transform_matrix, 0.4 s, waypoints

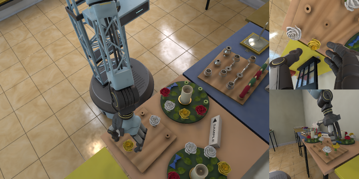R 702 -391 933, 16 -23 -96, 82 57 0, 79, tips 0 -52 176, 30 49 178, 0 50 178, -30 49 178. Camera 998 -501 1825, -45 29 -84, 65 76 -9
matrix: -0.550 0.820 0.158 0.702 0.787 0.573 -0.229 -0.391 -0.278 -0.001 -0.961 0.933; gripper: 0.079; thumb: 0.000 -0.052 0.176; index: 0.030 0.049 0.178; middle: 0.000 0.050 0.178; ring: -0.030 0.049 0.178

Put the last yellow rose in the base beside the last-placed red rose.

matrix: -0.549 0.820 0.160 0.703 0.787 0.572 -0.233 -0.392 -0.282 -0.002 -0.959 0.930; gripper: 0.078
